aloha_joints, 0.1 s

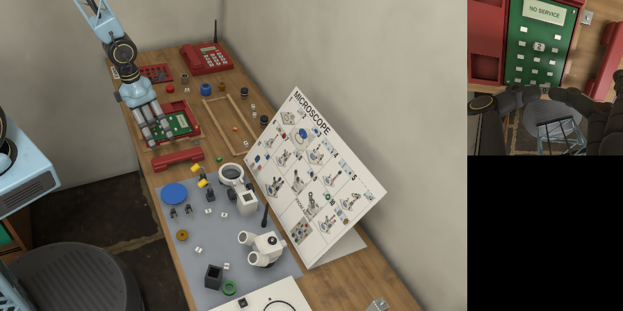R joints -34 33 -27 135 29 11 87, 529 37 75, 11 -14 -98, -25 -96 11, 9, tips 0 -18 158, 30 111 167, 0 15 160, -30 112 167. Torso joints 493. Base. Camera 21 -802 933, 51 46 -72, 70 -71 5
[-0.596, 0.583, -0.477, 2.364, 0.513, 0.187, 1.513, 0.06, 0.000, -0.018, 0.158, 0.030, 0.111, 0.167, 0.000, 0.015, 0.160, -0.030, 0.112, 0.167, 0.493, 0.000, 0.000, 0.000]

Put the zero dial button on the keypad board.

[-0.646, 0.645, -0.495, 2.334, 0.597, 0.204, 1.609, 0.00, 0.000, -0.016, 0.157, 0.030, 0.111, 0.167, 0.000, 0.011, 0.158, -0.030, 0.111, 0.168, 0.493, 0.000, 0.000, 0.000]
